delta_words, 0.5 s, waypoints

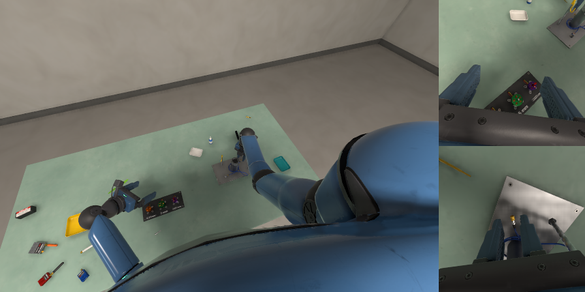R 140 900 516, -2 100 -3, 78 0 -62, 27. L -344 743 254, 36 67 65, 87 0 -49, 94. Base. Camera 944, 0 83 56, 100 0 0

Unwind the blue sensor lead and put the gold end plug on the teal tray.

R left 2 down 23 near 2 tipaway 0 L right 0 B500500500
